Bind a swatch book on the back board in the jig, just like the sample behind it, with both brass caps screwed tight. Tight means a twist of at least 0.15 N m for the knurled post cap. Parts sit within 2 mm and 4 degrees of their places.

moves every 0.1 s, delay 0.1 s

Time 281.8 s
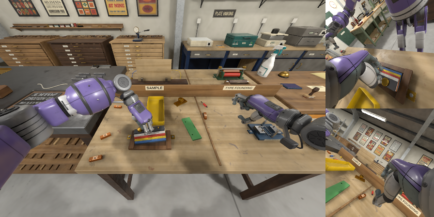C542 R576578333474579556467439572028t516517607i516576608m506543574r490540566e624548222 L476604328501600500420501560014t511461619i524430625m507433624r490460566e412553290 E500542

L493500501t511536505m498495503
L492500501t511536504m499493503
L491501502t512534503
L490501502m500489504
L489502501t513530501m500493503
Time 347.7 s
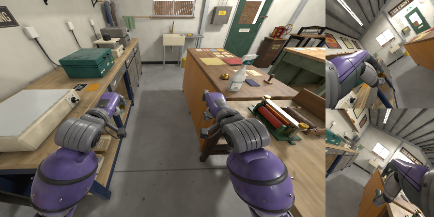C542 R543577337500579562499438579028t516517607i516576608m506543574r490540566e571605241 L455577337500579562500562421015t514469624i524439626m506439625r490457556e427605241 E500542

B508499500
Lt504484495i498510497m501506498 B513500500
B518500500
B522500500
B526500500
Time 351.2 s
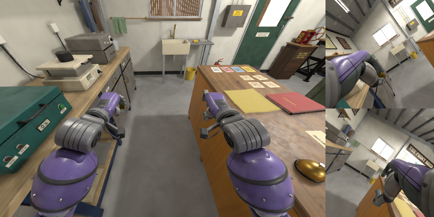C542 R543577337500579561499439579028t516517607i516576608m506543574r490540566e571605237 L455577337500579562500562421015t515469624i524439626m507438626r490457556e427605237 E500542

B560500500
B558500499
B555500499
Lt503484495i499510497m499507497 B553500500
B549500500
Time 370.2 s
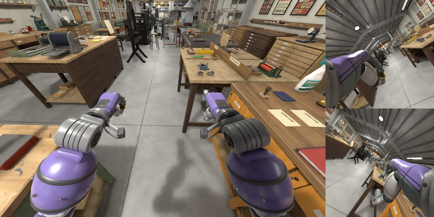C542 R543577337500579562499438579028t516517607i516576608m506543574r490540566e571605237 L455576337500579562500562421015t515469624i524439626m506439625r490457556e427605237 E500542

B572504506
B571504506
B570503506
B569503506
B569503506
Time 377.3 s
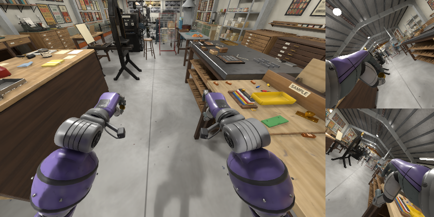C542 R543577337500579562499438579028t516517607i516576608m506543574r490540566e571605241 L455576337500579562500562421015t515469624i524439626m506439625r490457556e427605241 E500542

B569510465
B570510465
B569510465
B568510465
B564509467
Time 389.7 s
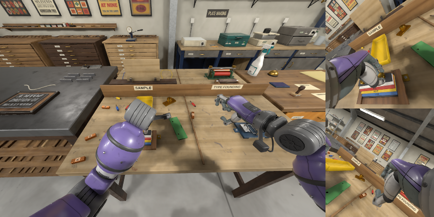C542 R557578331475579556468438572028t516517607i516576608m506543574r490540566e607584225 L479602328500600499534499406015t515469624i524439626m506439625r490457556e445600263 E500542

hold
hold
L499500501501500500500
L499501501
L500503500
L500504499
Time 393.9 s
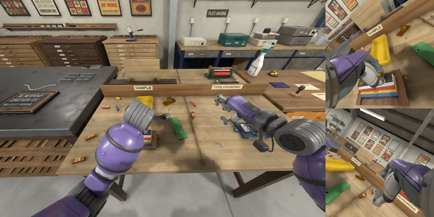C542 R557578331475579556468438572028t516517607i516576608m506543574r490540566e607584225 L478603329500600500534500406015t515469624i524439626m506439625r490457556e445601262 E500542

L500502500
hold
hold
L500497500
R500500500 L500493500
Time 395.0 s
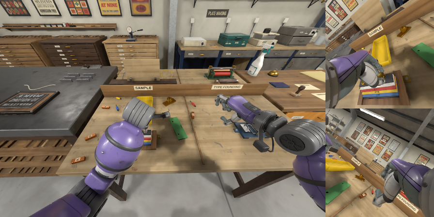C542 R557578331475579556468438572028t516517607i516576608m506543574r490540566e607584225 L478601329500600500534500406015t515469624i524439626m506439625r490457556e445600263 E500542

L500504501
L499504500
L500502500
L501501499
L502500500
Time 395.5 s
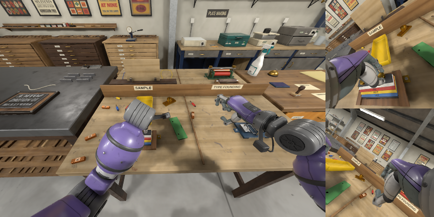C542 R557578331475579556468438572028t516517607i516576608m506543574r490540566e607584225 L478603329500600500535500406015t515469624i524439626m506439625r490457556e445601263 E500542

L501500501
L500501501
L499501501
hold
L499501499e496499501
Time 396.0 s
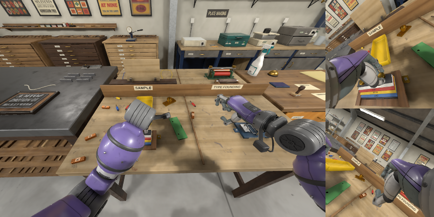C542 R557578331475579556468438572028t516517607i516576608m506543574r490540566e606584225 L478603330500600500535500406015t515469624i524439626m506439625r490457556e446601263 E500542

Le496499500
L500502499
hold
L500502500
hold
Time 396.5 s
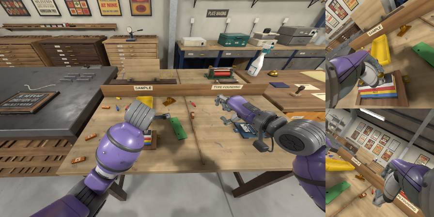C542 R557578331475579556468438572028t516517607i516576608m506543574r490540566e606584225 L478604329500600500535500406015t515469624i524439626m506439625r490457556e445600263 E500542

L500502500
hold
hold
L500497500
L500493500
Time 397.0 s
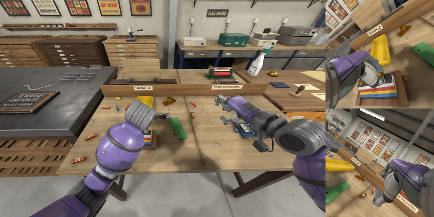C542 R557578331475579556468438572028t516517607i516576608m506543574r490540566e606584225 L478604329500600500535500406015t515469624i524439626m506439625r490457556e445600263 E500542

L500494500
hold
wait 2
L500501499
L501503497500501501500
hold
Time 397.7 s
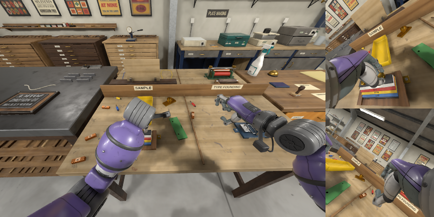C542 R557578331475579556468438572028t516517607i516576608m506543574r490540566e606584225 L478602329500600500535500406015t515469624i524439626m506439625r490457556e445600264 E500542

hold
hold
L499500500
L499501499499500499500
L500502499
L501502499
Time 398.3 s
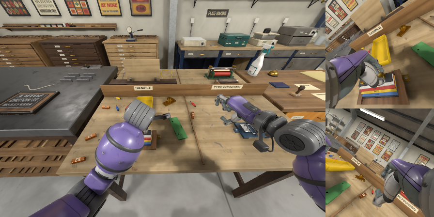C542 R557578331475579556468438572028t516517607i516576608m506543574r490540566e606584225 L478603328500600500534500406015t515469624i524439626m506439625r490457556e445600263 E500542

L501502500
hold
L499501501
hold
L499502500
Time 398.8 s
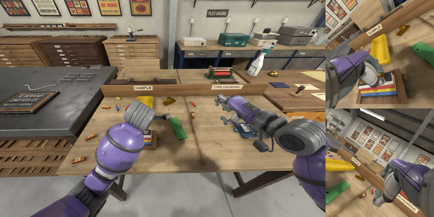C542 R557578331475579556468438572028t516517607i516576608m506543574r490540566e606584225 L478603328500600499534499406015t515469624i524439626m506439625r490457556e445600263 E500542

L499502499
L500502499
hold
L501502500
L500503501
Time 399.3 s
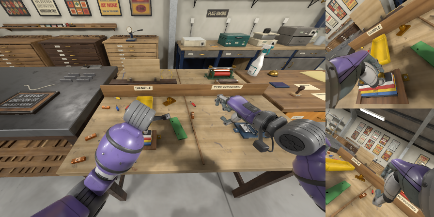C542 R557578331475579556468438572028t516517607i516576608m506543574r490540566e606584225 L478604328501600500534499406015t515469624i524439626m506439625r490457556e445601262 E500542

hold
L499503499
hold
hold
L499498499
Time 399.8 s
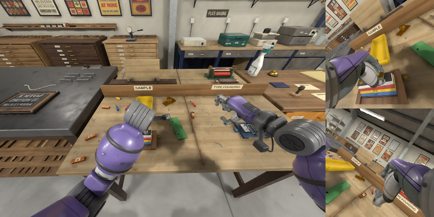C542 R557578331475579556468438572028t516517607i516576608m506543574r490540566e606584225 L478604328501600500534500406015t515469624i524439626m506440625r490457556e445601262 E500542

L499494499
L500494500
hold
hold
hold
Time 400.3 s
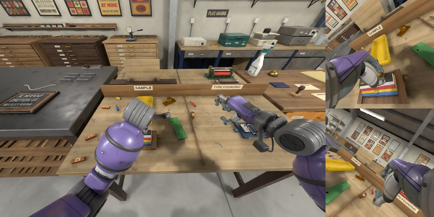C542 R557578331475579556468438572028t516517607i516576608m506543574r490540566e606584225 L478602328500600499534499406015t515469624i524439626m506439625r490457556e445600263 E500542

L500499500503500498500
L499498499505500496500
L499497498505500496500
L499498499504500496500
hold
L500500499501500499500
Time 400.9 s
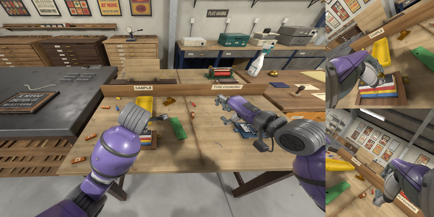C542 R557578331475579556468438572028t516517607i516576608m506543574r490540566e607584225 L478601328506600506534504406015t515469624i524439626m506439625r490457556e444602260 E500542

hold
L500500500
hold
hold
L500501500
L500503500
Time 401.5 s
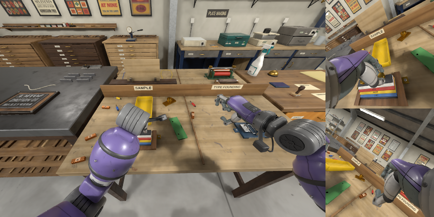C542 R557578331475579556468438572028t516517607i516576608m506543574r490540566e606584225 L478601328507599507534504406015t515469624i524439626m506439625r490457556e443602259 E500542

L500504500
L500504500
L500503500
L500502500
hold
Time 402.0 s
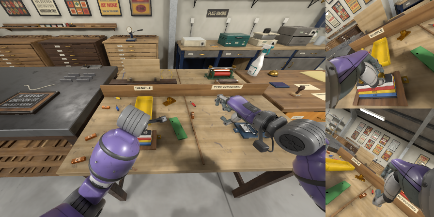C542 R557578331475579556468438572028t516517607i516576608m506543574r490540566e606584225 L478603328507599507534504406015t515469624i524439626m506439625r490457556e443603258 E500542

L500501501
L499501500
hold
L500501499
hold
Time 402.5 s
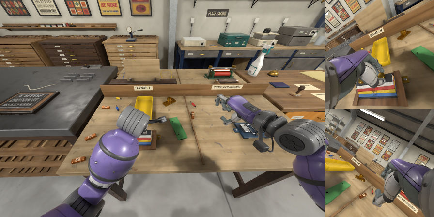C542 R557578331475579556468438572028t516517607i516576608m506543574r490540566e606584225 L478603328507599507534504406015t515469624i524439626m506439625r490457556e443603258 E500542

L501501500
hold
L500501500
hold
hold
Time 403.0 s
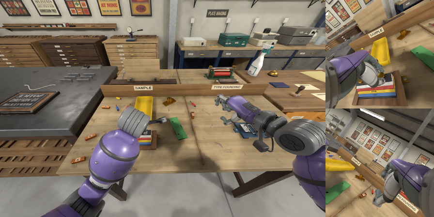C542 R557578331475579556468438572028t516517607i516576608m506543574r490540566e606584225 L478604328507599507534504406015t515469624i524439626m506439625r490457556e443603257 E500542

L500501500500503500500e491498502
L500501500500508500500e484497502
L499501501500514500500
L499501501500519500500e476495500
L500501500500524500500
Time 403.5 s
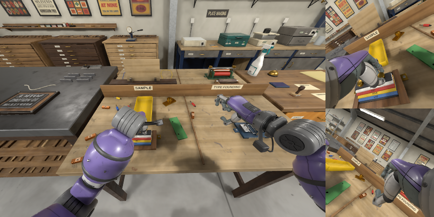C542 R557578331475579556468438572028t516517607i516576608m506543574r490540566e606584225 L478604328508599506519505402015t515469624i524439626m506439625r490457556e437602258 E500542

L500500501500529500500
L499500501499532499500
L499499501499534499500
L500499501500535500500
L500500501500536500500
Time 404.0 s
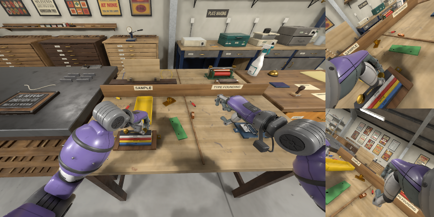C542 R557578331475579556468438572028t516517607i516576608m506543574r490540566e607584225 L478604328509600500461504408015t515469624i524439626m506439625r490457556e423597258 E500542

L500500501500535499500
L500500500500534499500
L500500500500529499500
L500500500499522500500
L500500500499512500500
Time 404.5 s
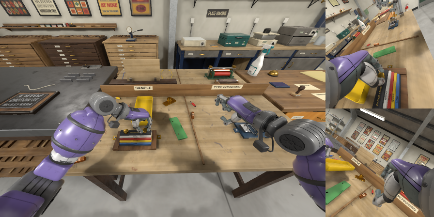C542 R557578331475579556468438572028t516517607i516576608m506543574r490540566e607584225 L478604328508600495416504447015t515469624i524439626m506439625r490457556e415589264 E500542

hold
hold
hold
Lt501492498i499505499m500504499
Lt499500500i500501500m500501500
Lt500501500i500499500m500499500
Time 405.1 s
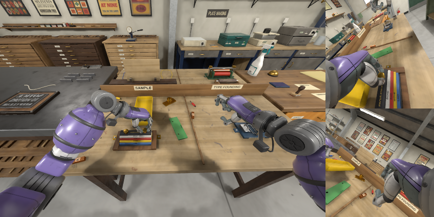C542 R557578331475579556468438572028t516517607i516576608m506543574r490540566e606584225 L478604328508599493412504452016t515469624i524439626m506439626r490457556e415588266 E500542

Lt500501500i500498500m500498500
Lt500501500i500498500m500497500
Lt500502500i500497500m500497500
Lt501505499i500494499m500495499r500501504
Lt501504500r500501505
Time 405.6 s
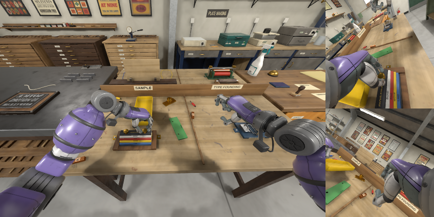C542 R557578331475579556468438572028t516517607i516576608m506543574r490540566e606584225 L478604328508599493412504452022t514472625i524435626m506435626r490457556e415588266 E500542

Lt500502500m500497500r500501505
Lr500501505
Lr500501505
hold
L500501500501500501500
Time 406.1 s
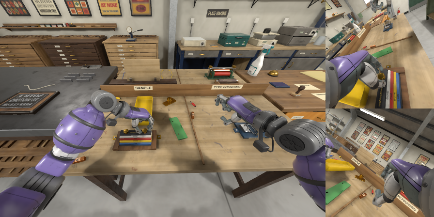C542 R557578331475579556468438572028t516517607i516576608m506543574r490540566e606584225 L478604328508599493412504452029t515475624i524431625m506431625r490459565e415588266 E500542

L501501500503500504500r500500501
L501501499504500505500
L502500499504500505500
L501500500503500504500
L500500500502500502500
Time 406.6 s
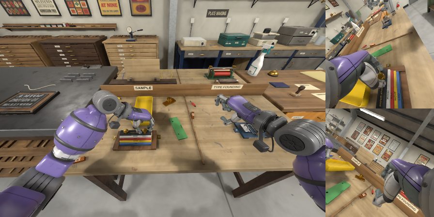C542 R557578331475579556468438572028t516517607i516576608m506543574r490540566e606584225 L478604328501600499412500452029t515475624i524431625m506431625r490460566e415588267 E500542

L500500500
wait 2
L500501500t500495500i499505500m500505500
hold
Lt500495500i500505500m500505500
Lt500498500i500505500m500505500
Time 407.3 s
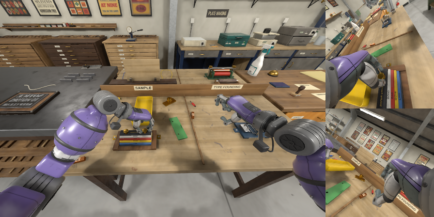C542 R557578331475579556468438572028t516517607i516576608m506543574r490540566e606584225 L478605328500600500412500453022t515472624i524435625m506435626r490460566e415588267 E500542

Lt500501500i500505500m500505500
L500500500499501500500i500505500m500506500
L500501500499504500500t501496499i500501500m500502499
L500501500500508500500t501489498i499502499m500503498r500500498
L500500499500516500500t501484496i499504498m500505497r500500497
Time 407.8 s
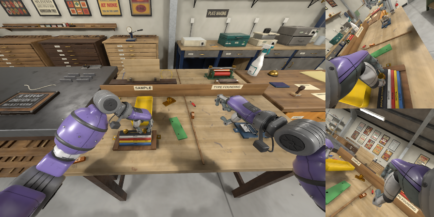C542 R557578331475579556468438572028t516517607i516576608m506543574r490540566e606584225 L478605328500600500411500455018t515473625i524440626m506440626r490460566e415587267 E500542

L500500499500523500500t501483495i499506498m500506497r500500497
L501500500500531500500i499507498m500507497r500500497
L501499500500536499500r500500497
L501499499500539499500r500500497
L501500499500539500500r500500497
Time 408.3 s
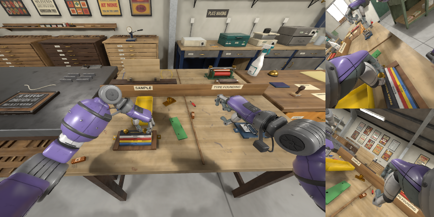C542 R557578331475579556468438572028t516517607i516576608m506543574r490540566e607584225 L478605328500600500400500501015t515470624i524439625m506439625r490459561e417582274 E500542

L501500499500539500500e515478526
L501499499500539500500r500499497e509469527
L500500500500539500500e508463527
L500500500500538500500e511463525
L500500500500532500500r500499499e512470519
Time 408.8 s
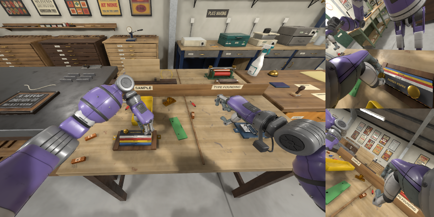C542 R557578331475579556468438572028t516517607i516576608m506543574r490540566e607584225 L478605328500600500427500569015t515470624i524440625m506440625r490459557e424568288 E500542

L500500500500524500500e511478513
L500499500500514500500
hold
hold
hold
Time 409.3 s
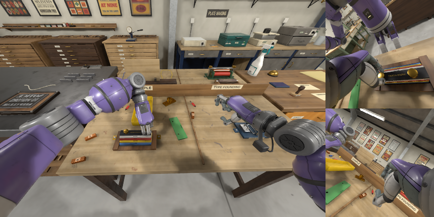C542 R557578331475579556468438572028t516517607i516576608m506543574r490540566e606584225 L478605328500600500458501591015t516470624i524440625m506440625r490458556e428558295 E500542

L500500499500499500500t500492498i499503499m500503499
L500500500500496500500t500501500i500501500m500501500e494495500
L500500500500487500500i500499500m500499500e486494498
L500499500500476501500t500501500i500498500m500498500
L500499500500465500500t500501500i500498500m500498500
L500500500501456500500t500502500i500497500m500497500
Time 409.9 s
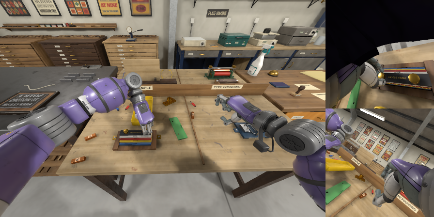C542 R557578331475579556468438572028t516517607i516576608m506543574r490540566e606584225 L478604328500600500440500580019t515472624i524438626m506438626r490458556e423557293 E500542

L500500499500452500500t500504500i500495500m500495500r500501504
L500500500500451500500t500502500i500495500r500502506
L500500501501451500500m500497500r500502506
L501500501501451499500t500499500r500501505
L500499501500452499500r500500504
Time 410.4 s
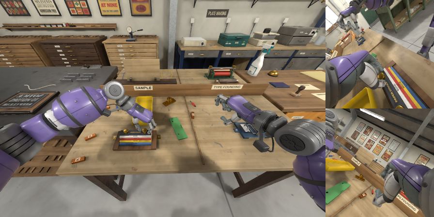C542 R557578331475579556468438572028t516517607i516576608m506543574r490540566e607584225 L478604328499600500400499504028t515475624i524432626m506433626r490460562e404561280 E500542

L500500500500451500500
L500500500500452500500
L500500500501451499500r500500501
L499500501501451500500
L500500501500450500500
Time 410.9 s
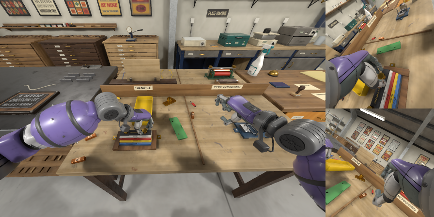C542 R557578331475579556468438572028t516517607i516576608m506543574r490540566e607584225 L478604328500600499435499424028t515475624i524432626m506432626r490460566e398564272 E500542

L500500501500451500500e528517514
L500501500500453501500e532513517
L500501500500461501500
L500501500500472501500
L500501499500484501500
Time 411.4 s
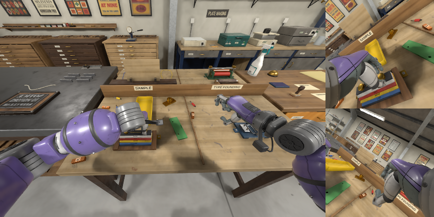C542 R557578331475579556468438572028t516517607i516576608m506543574r490540566e606584225 L478605329501600500516500401028t515475624i524432626m506432626r490460566e412573279 E500542

hold
L499501500
hold
Lt500497500i500504500m500504500
Lt500495500i500506500m500506500
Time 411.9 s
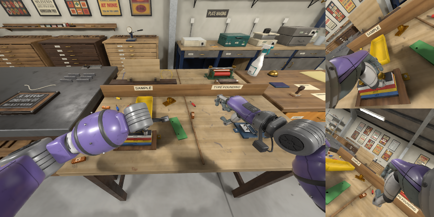C542 R557578331475579556468438572028t516517607i516576608m506543574r490540566e606584225 L478605329500600500530500405027t515474624i524432626m506432626r490460566e416575280 E500542

Lt500495500i500506500m500506500
Lt500495500i500506500m500506500
Lt500501500i500506500m500506500
L500501500499500500500t500496499i500502499m500502499
L500501499499501500500t500490497i499504498m500504497r500500498
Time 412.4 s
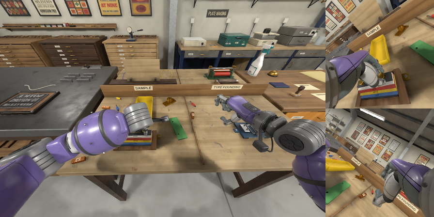C542 R557578331475579556468438572028t516517607i516576608m506543574r490540566e606584225 L478605329500600500530500405018t515472625i524439626m507439627r490460566e416574280 E500542

L500500499500504500500t501484495i498505497m499505496r500500497
L500500500500509500500t501484496i498507498m499507497r500500497
L500500500500516500500t501485496r500500497e485492497
L500500500500523500500r500500497
L500500500500531500500r500500497
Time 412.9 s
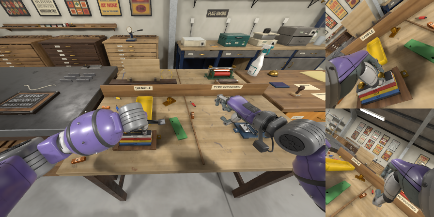C542 R557578331475579556468438572028t516517607i516576608m506543574r490540566e606584225 L478605328500600500512500401015t516469624i523439626m506439625r490460562e412572279 E500542

L500499501500539500500t500486496i499508497r500500497
L500499500500541499500
L500500500499542499500r500499497
L500500500499542499500e485481496
L501499500500543499500
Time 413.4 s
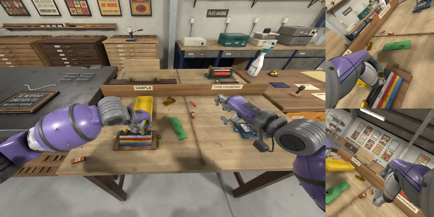C542 R557578331475579556468438572028t516517607i516576608m506543574r490540566e607584225 L478605328499600499441499419015t516469624i524439625m506439625r490459557e399565273 E500542

L501499500500542499500t499486496r500499499
L501500500500542499500
L501500500500543499500
L500499499500543500500
L500499499500543500500
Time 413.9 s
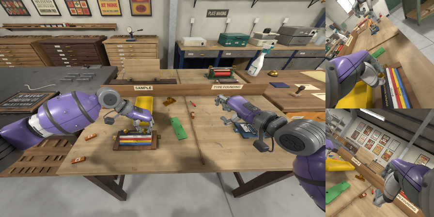C542 R557578331475579556468438572028t516517607i516576608m506543574r490540566e607584225 L478605328500600500401500486015t515470624i524439625m506440625r490458556e399559277 E500542

L500500499499542500500
L500500499499543500500
L500500499500542500500
L500500499500542500500
L500500499500540500500e533490520
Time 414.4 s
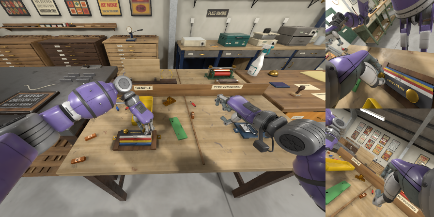C542 R557578331475579556468438572028t516517607i516576608m506543574r490540566e607584225 L478605328500600500421500561015t515470624i524439625m506439625r490458556e414559288 E500542

L500500499500534501500
L500500500500526501500
L500501500500514501500
hold
hold
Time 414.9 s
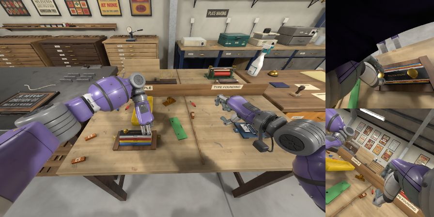C542 R557578331475579556468438572028t516517607i516576608m506543574r490540566e606584225 L478605328500600499457501590015t515470625i524439625m506440625r490458556e427556295 E500542

L500500499t500489497i499505499m500504498r500499500
L500500499500497500500t500496499i500502499m500502499
L500500499500487500500t500501500i500499500m500499500r500501500
L500500499501476500500t500501500i500498500r500501500
L500500500501464500500t500501500i500498500m500498500
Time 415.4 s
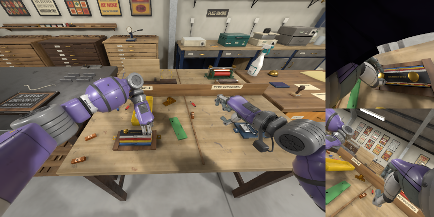C542 R557578331475579556468438572028t516517607i516576608m506543574r490540566e606584225 L478605328499600499446500584018t515472625i524439625m506439625r490458556e425556294 E500542

L500500500500455500500t500501500i500497500m500497500e462505479
L500499500500451500500t501504500i500495500m500494500r500500502
L500499500500452500500t500503500r500501505
L500500500500451500500t500501500i500497500r500501505
L500500501501451500500m501499500r500501506
